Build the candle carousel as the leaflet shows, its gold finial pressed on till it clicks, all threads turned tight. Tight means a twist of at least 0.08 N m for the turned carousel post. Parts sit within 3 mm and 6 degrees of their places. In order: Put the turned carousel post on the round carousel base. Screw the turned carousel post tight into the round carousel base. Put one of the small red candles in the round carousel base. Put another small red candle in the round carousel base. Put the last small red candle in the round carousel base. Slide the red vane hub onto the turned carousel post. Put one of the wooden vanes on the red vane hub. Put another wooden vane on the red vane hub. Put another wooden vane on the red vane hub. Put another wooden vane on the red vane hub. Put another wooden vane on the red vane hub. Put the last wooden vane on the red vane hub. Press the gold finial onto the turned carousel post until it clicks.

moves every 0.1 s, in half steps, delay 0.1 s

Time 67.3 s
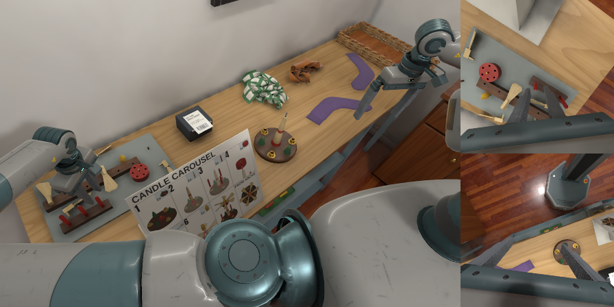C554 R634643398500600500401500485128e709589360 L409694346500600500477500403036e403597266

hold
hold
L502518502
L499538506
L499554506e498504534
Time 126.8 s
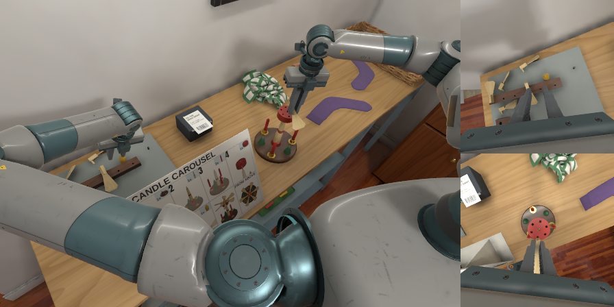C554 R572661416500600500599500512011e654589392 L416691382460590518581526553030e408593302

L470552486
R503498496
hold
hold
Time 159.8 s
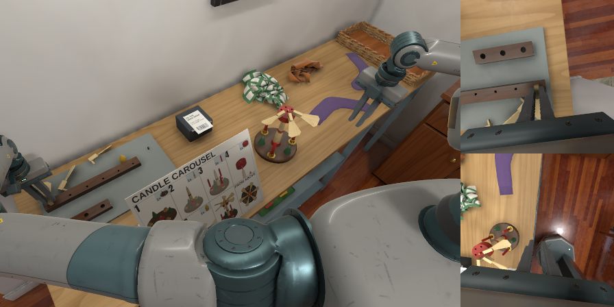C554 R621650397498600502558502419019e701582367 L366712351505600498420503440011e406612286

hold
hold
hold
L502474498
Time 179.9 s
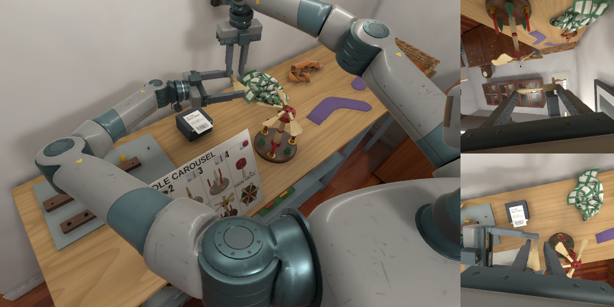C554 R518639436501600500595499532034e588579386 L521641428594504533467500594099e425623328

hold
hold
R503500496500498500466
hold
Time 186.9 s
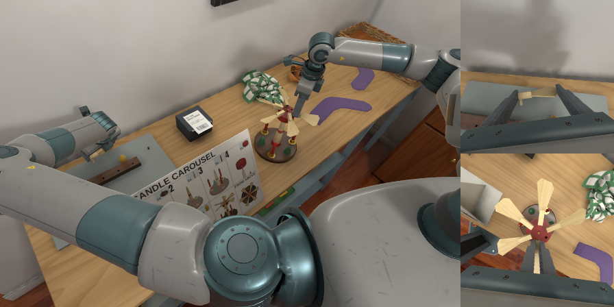C554 R578668421502600501551498586011e657594392 L395706401464587532563498577099e411604308

R484502482500580502500e483498506 L615380469506538485500
R482502484500580502500 L638390496511558477500
R480502485500582500500 L658400523516576470500
R479502487500580500500 L670408539520586468500
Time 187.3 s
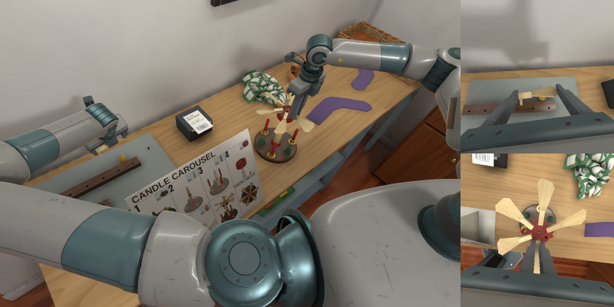C554 R576668418502600501583498556011e656594392 L413687396478588542577490562099e406596294

R479500491500576502500 L675410547525590467500e496486481
R481500493500566502510 L677410548530590468500e498490500
R486500496500546502508 L673408547538588469500e499498508
Re489506505 L669408547544584472500e502516514
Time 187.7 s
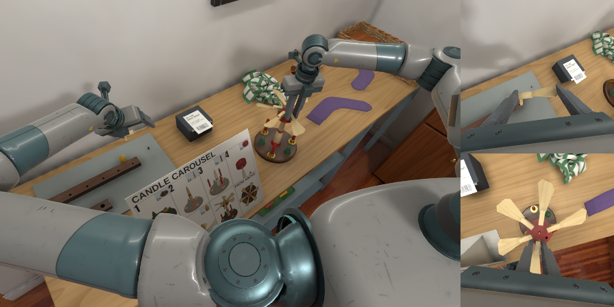C554 R572668417502600500598498519021e653594393 L440674403516583553594470518099e405594288

R501498496 L664406544550578472500
R503498496500504500500 L658408541552572475500
L656406539558568473500
R502498498 L656406539562566472500
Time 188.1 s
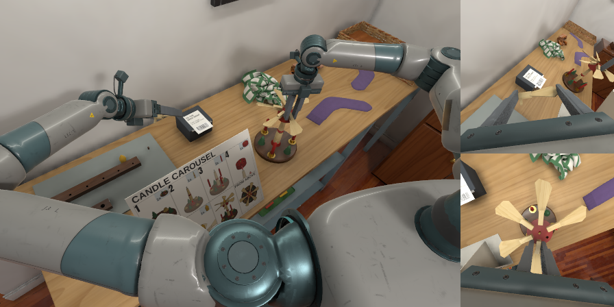C554 R572668417502600499599499512019e652594393 L465660409551564557586459469099e405596291

R502486498 L658404539568562471500
R502462498 L662400540575558470500
R490432503500498502515 L662396538579554468500
R466408510499496506500 L663394536583550465500
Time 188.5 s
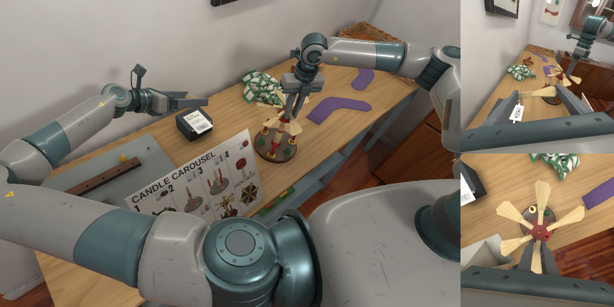C554 R572665417502600499599499512019e652593393 L490646415578535552562466429099e408607299

R437394520499492510500 L655400533579544466500
R406388528498488512500 L643412531571536467500
R386386535498486514500 L623432528554526475500
R376386536498484516500 L604456526535516482500e572562578
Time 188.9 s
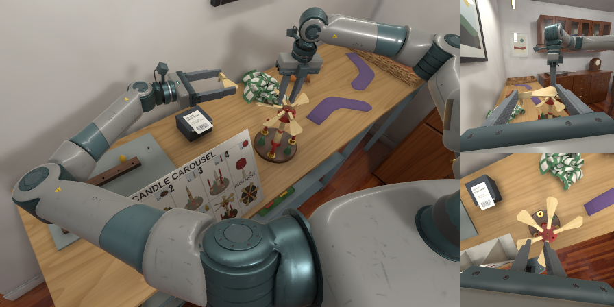C554 R561649420497600498599503516034e646586394 L514631420593501538538492408099e418628314

R374384538498484518500 L574474518e551534555
R374384536498482518500 L545486510e530512534
R376388534498484518500 L522494503
R380394535498484516500
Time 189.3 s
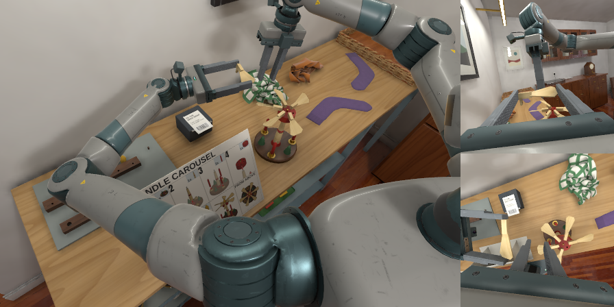C554 R541631427488599496596512525034e628578394 L525627424594492533533500406099e427635323

R400422527500488514500
R425464518501492510500
R457498508501496506500
R481510504
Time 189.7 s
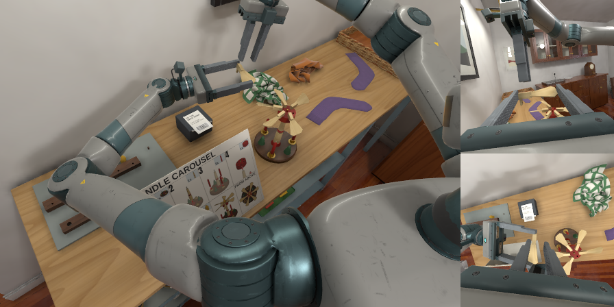C554 R525620432482598493593519531034e609572392 L526627424594491533533500406099e427635324

hold
hold
hold
hold
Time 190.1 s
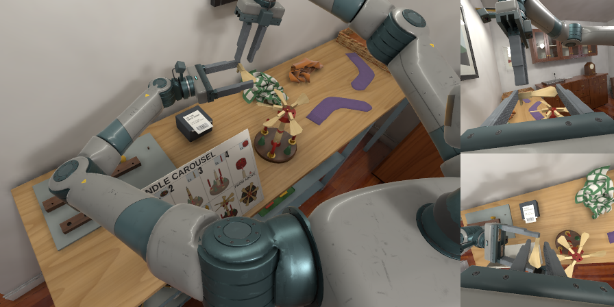C554 R523622432481598494593520531034e607573391 L526627424594492533533500406099e428635324

hold
hold
L502500498
hold
hold
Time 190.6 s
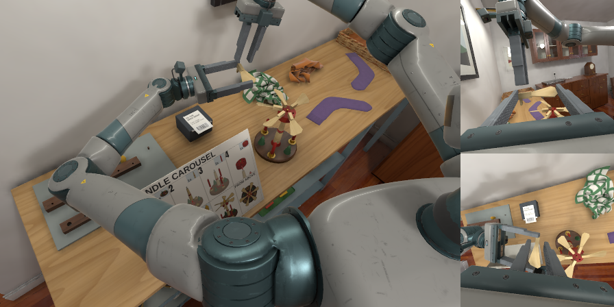C554 R523622432481598494593520531034e607573391 L526627424594492533533500406099e427635324

R503498496
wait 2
R501514496
R499528494
R497542494500498500500
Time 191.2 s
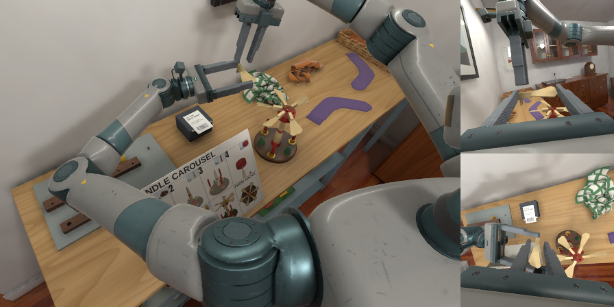C554 R523622432481598494593520531034e607573391 L526627424594492533533500406099e427636324

R495542493
R497532496
hold
hold
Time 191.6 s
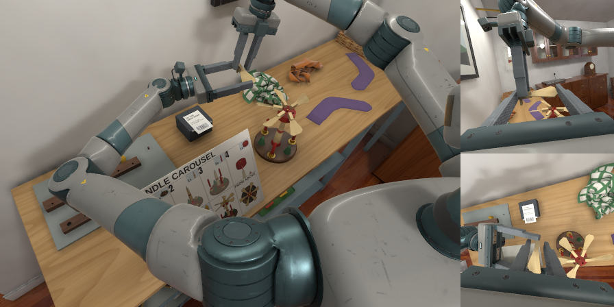C554 R522629432481598493593520532034e607577392 L526627424594492533533500406099e427636324

R503500496500500502466
hold
hold
R504498499500500500500
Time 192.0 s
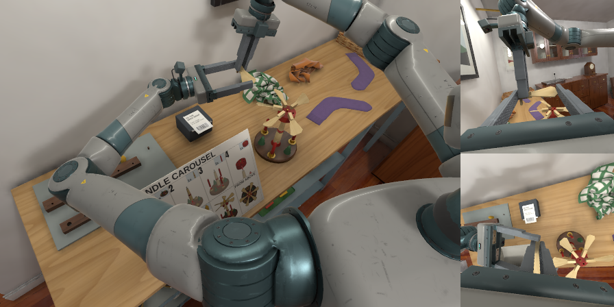C554 R522629431481598493592520532011e607578392 L526627424594492532533500405099e427635324

hold
hold
R503496496
hold
hold
R505496495
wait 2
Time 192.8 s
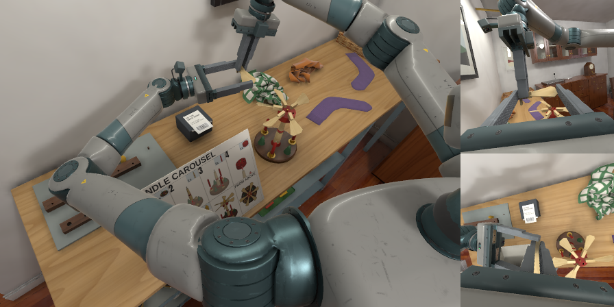C554 R522629432481598493592520533011e607578392 L526627424594491532532500405099e428635324

L502498498502498500500
R503496496
hold
L502498498500500500521
hold
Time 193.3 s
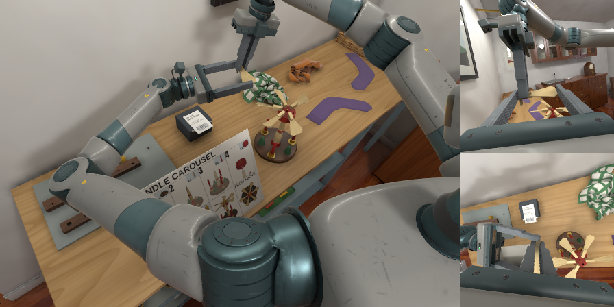C554 R522629431481598494592520533011e607577392 L526627424594491532532500405099e428636324

hold
hold
L501498496
L481500489
L456504482502500502460
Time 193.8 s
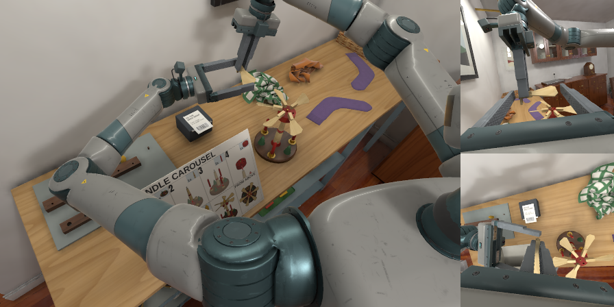C554 R522629431481598493592520532011e607577392 L526627424594491532532500405120e428636324

L419516471503500508460
R506498497 L388530461506502519460
R533506496503492496500 L362558460509506541460
R569510499503482492500 L342584457514508560460e446426452
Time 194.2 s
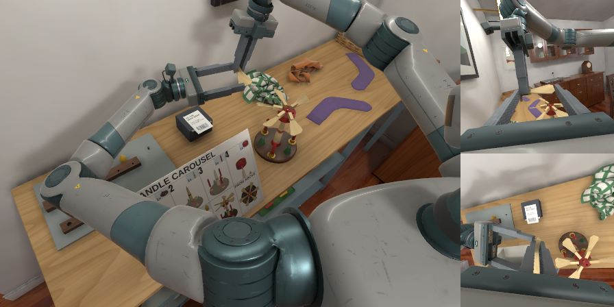C554 R519630430479598494592522533013e607578392 L518629420595494530530502405093e424634320

R583528483505466493500 L358596457516514575493
R614542481507454491500 L360606461519514583500
R638552478508444489500 L358608463519514585500
R649556473510440489500 L353608464519516585500
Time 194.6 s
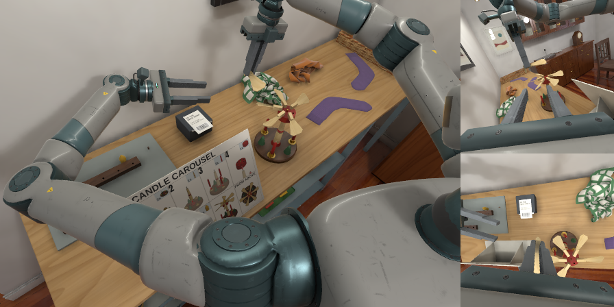C554 R532633430485599494587516546011e617579394 L493643414593525526522520404050e416623312

R653556472510438489500 L352608462515520585500
R653558472510438489500 L350606462513524584500
R653558474510438487500 L348604460507530582500e495462507
R647558475508440487500 L348602460503536581500e501468520
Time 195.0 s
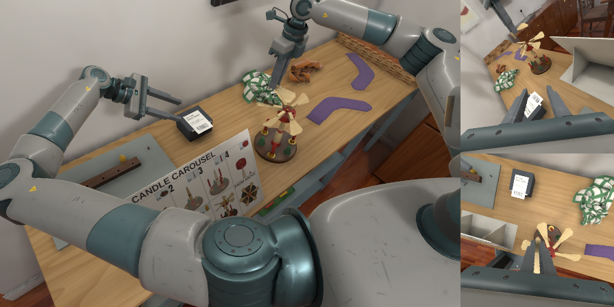C554 R555642426492600496568508573011e639584395 L470661409576561523500535406050e412615308

R624562478508450489500 L346600459497540580500e506474527
R595566482505462493500 L344598459495544580500e510484532
R558566488503476494500 L344596459494544578500e510492530
R529560494 L344594461494544578500e509496523
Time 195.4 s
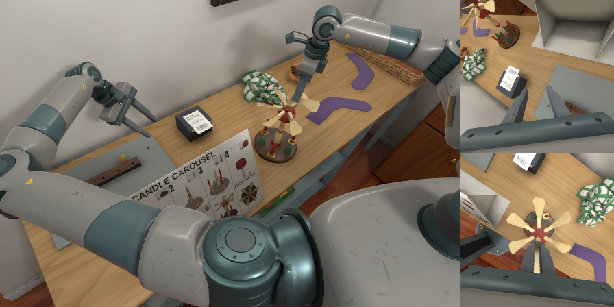C554 R575652422499600500545501590011e656589392 L445677403547588511466529410050e412611310

R513544496 L357592465495540570500e508502519
L377588472494536562500
L416582479496524544500
L455572488499514526500
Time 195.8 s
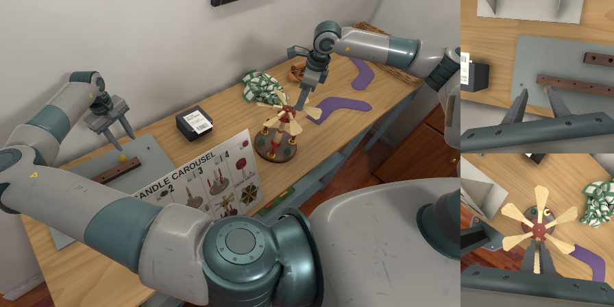C554 R579660422500600500540500592011e659593391 L424691398515599502442511419050e413610312

L485550494
hold
hold
L502500498500502502500
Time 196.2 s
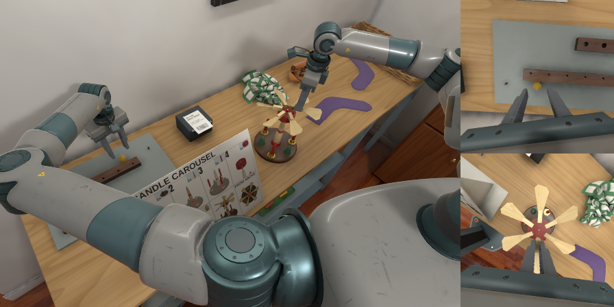C554 R579660422500600500540500592011e659593391 L416702396501600500435501424050e414613313

hold
hold
hold
hold
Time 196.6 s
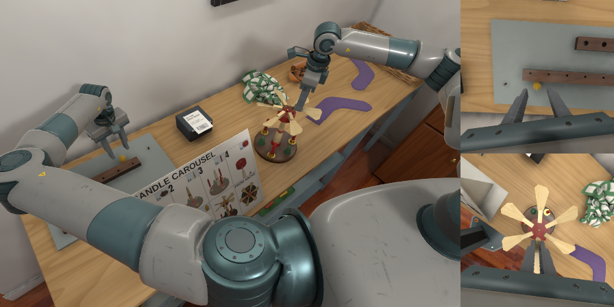C554 R579660422500600500540500592011e659593391 L415702396500600500434500425050e414613313

hold
R502500498
L504496499
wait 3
R504508499497492492500
R504518501496486485500
R504526501496486485500
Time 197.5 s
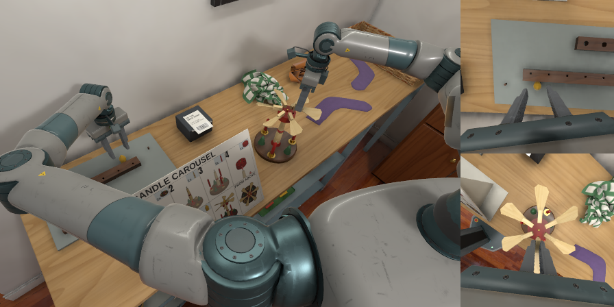C554 R579661422501600500539500592011e658593391 L416702396500600500434500425050e414613313

R504528501
R504520499
hold
hold
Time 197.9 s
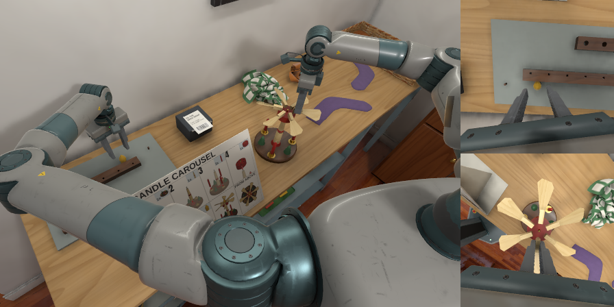C554 R579665422507600498533499594011e654594392 L416702396500600500434500425050e414613313

hold
hold
R502504498
R502508498500502500500
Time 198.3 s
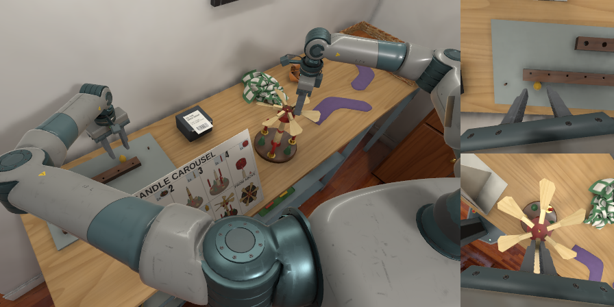C554 R579666422507600498533499594011e654595393 L416702396500600500434500425050e414613313

R501512496500508500500
R501508494500512500510
R501504494500512500508
hold
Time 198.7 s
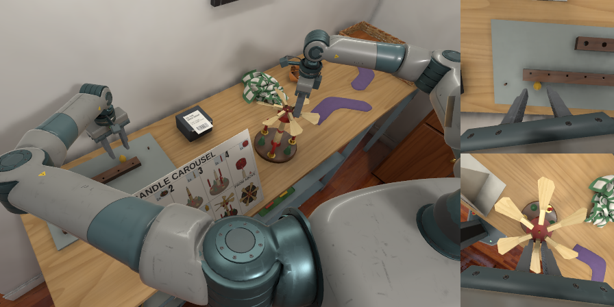C554 R579667422508600498537499593021e654596393 L416702396500600500434500425050e414613313

hold
R502496498
R502478498
R506456497
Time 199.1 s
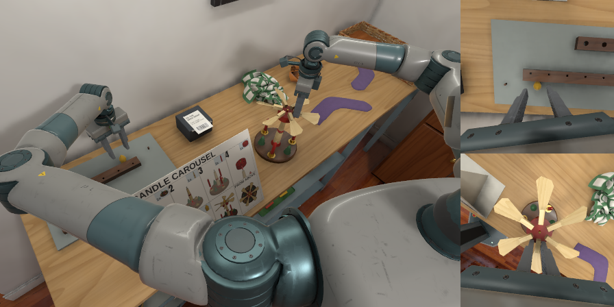C554 R579668422508600497539499592019e654596393 L416702396500600500434500425050e414613313

R522438487
R546434474
R583444452
R616458435
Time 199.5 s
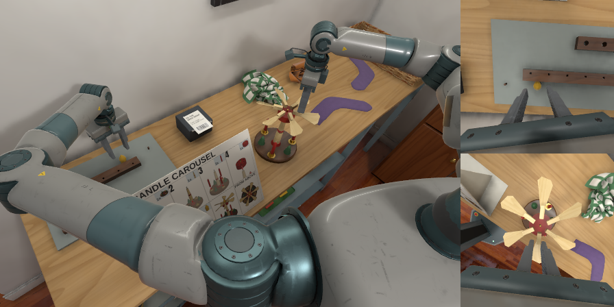C554 R583659420507600498539499592019e657592392 L416702396500600500434500425050e414613313

R639468422
R648474415e642484434
R651474413
R644474416
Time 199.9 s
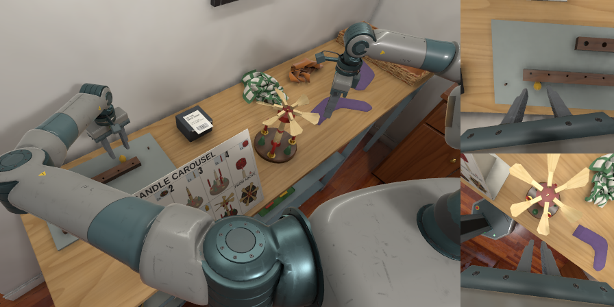C554 R604654408507600498539499592019e677589384 L416702396500600500434500425050e414613313

R623478425
R596484442
R561490464
hold
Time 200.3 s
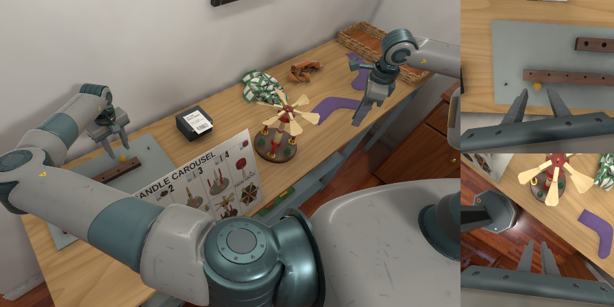C554 R622650397507600498539499592019e696588371 L416702396500600500434500425050e414613313

hold
hold
R503498496
hold
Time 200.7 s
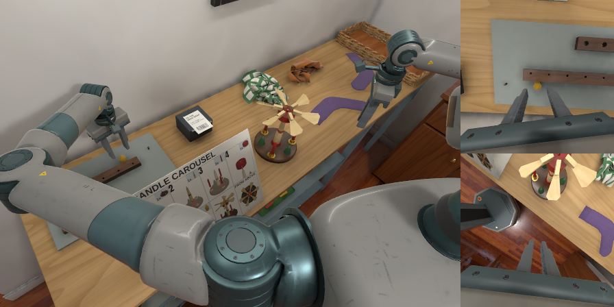C554 R624650396507600498539499592019e700588369 L416702396500600500434500425050e414613313

L503504496
L503518496
L503534496500498500500
L500544498
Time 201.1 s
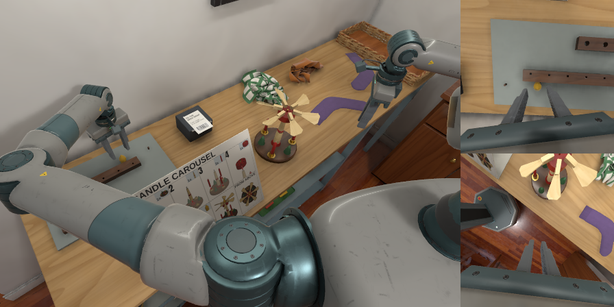C554 R625650395507600497539499592019e700588369 L416704396500600500434500425050e414613313

L500546498
L502542498
L503532496
L502518498
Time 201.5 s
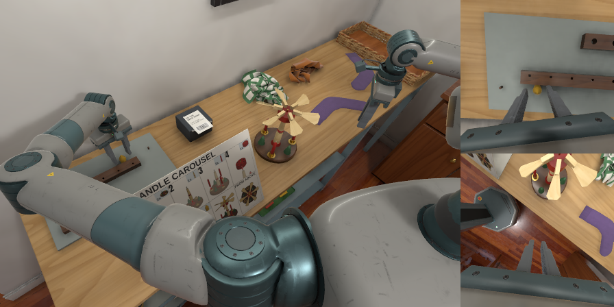C554 R625650396507600497539499592019e700588369 L416711396500600500435500424050e416617314

hold
hold
L500498498500500500463
hold
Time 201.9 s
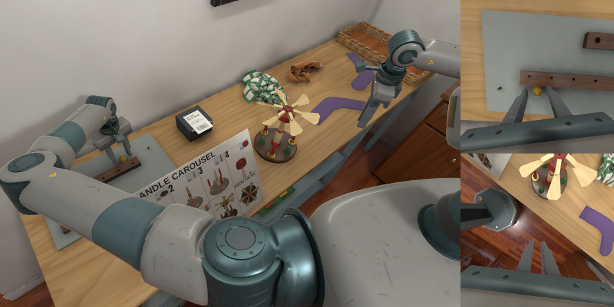C554 R625650396507600497539499592019e700588369 L416713396500600500435500424050e416618315

L502498498
L502498498
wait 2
L502476498
L502454498
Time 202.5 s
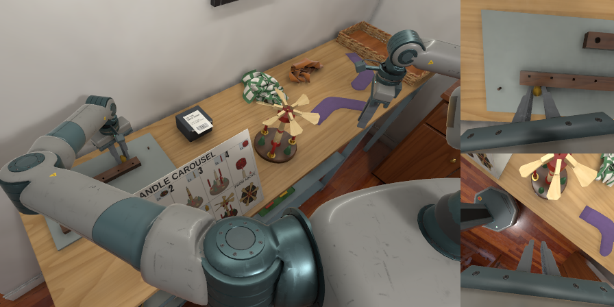C554 R625650396507600497539499592019e700588369 L416713396500600500435500424024e416618315

L500418498
L504392499
L524372503
L553368509
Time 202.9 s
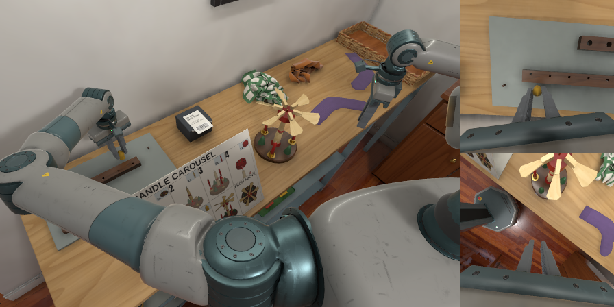C554 R625650396508600497539499592019e700588369 L416703396500600500435500424024e414614313

L590384518
L622408526
L645428533
L655438537e533484569
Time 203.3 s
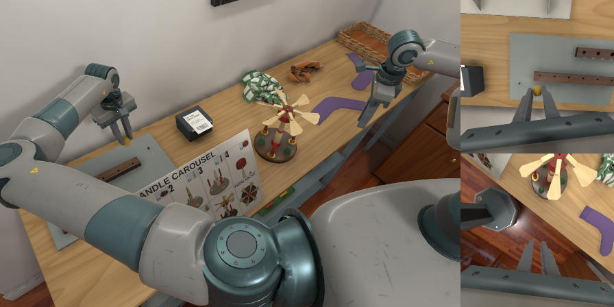C554 R625650395508600497539499592019e700588369 L427685398500600500435500424024e414608314

L657440535e540482578
L657442535
L657442533
L657444535
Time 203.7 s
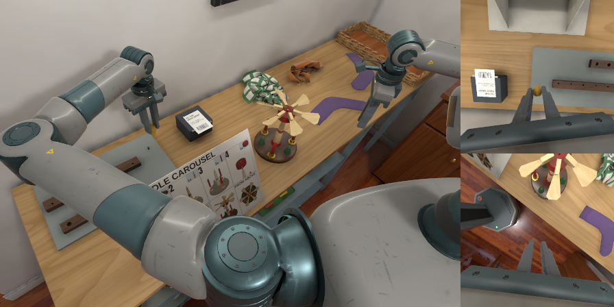C554 R625650396508600497539499592019e700588369 L451675404500600500435500424024e419605325

L657442535
L657442535
L657442535
L657442535
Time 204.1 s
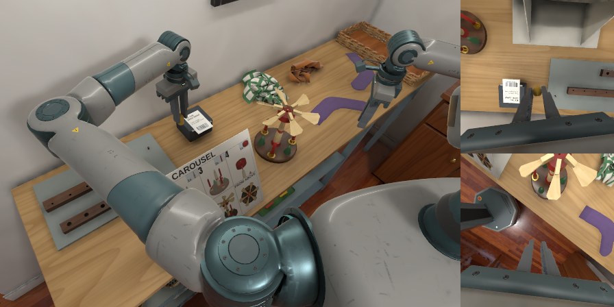C554 R625650396508600497539499592019e700587369 L476667410500600500435500424024e429603339

L655442535
L655442535
L655446533e610470585
L657450531e618466582
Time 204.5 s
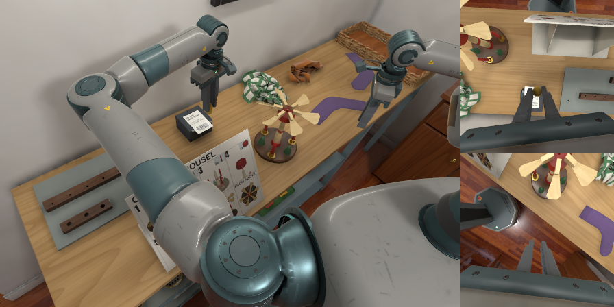C554 R625650396507600497539499592019e700587369 L501658416500600500435500424024e443599354

L660458527
L662466524
L665478520
L667486516
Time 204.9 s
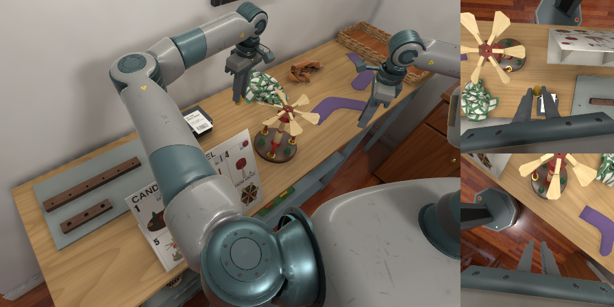C554 R625650396507600497539499592019e700587369 L526651421500600499435499424024e462594366

L668492514
L666496512
L654504510
L634512508
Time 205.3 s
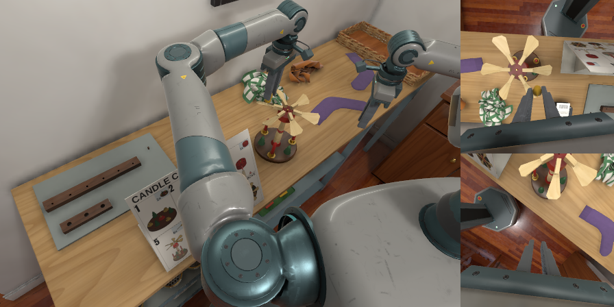C554 R625650396507600497539499592019e700588369 L553649424500600499435499424024e485592374

L594530504
L552542501
L520536499
L504520499
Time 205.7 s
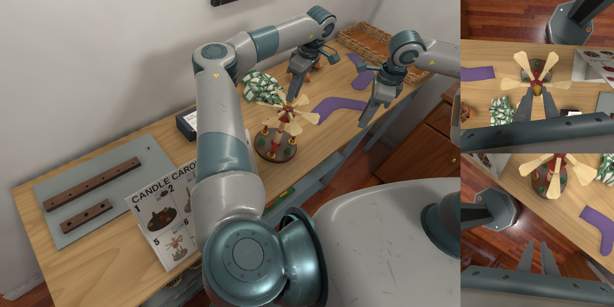C554 R625650396507600497539499592019e700587369 L571653425499600499435499424024e501594377

hold
hold
hold
hold
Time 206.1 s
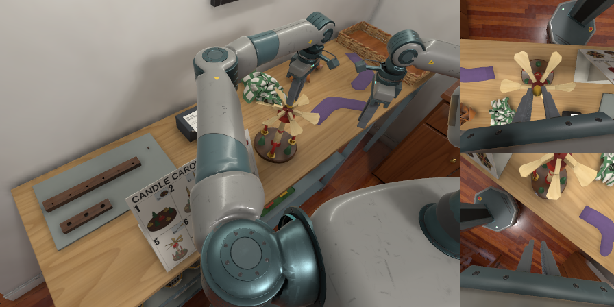C554 R625650396507600497539499592019e700587369 L572656425500600500435500424024e501595377

hold
hold
L493498495
L493500495
hold
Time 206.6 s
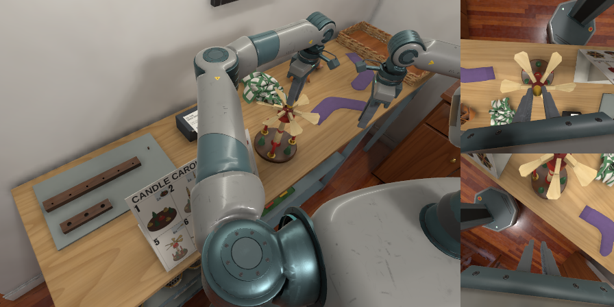C554 R625650396507600497539499592019e700587369 L572656425500600500435500424024e501595377

hold
hold
L496508497
L496518497
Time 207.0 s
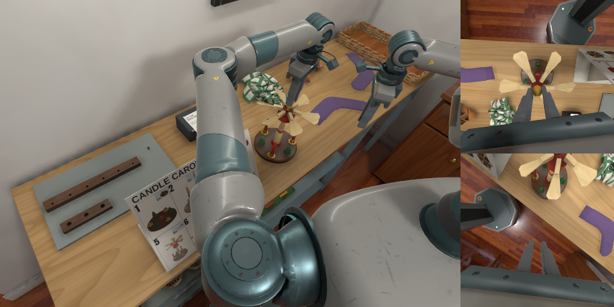C554 R625650396507600497539499592019e700587369 L571656425500600500435500424024e501595377

L496526497
L496524497
hold
L496506497
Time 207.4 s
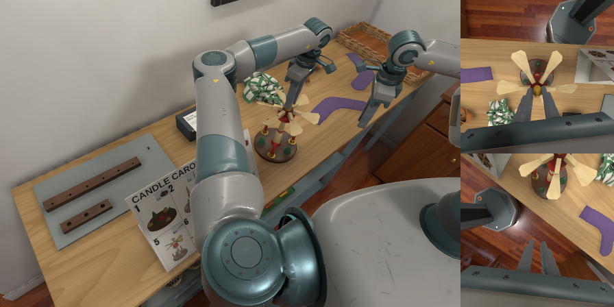C554 R625650396507600497539500592019e700587369 L571660425500600500435500424024e501597377

hold
hold
L498508498
L498514498
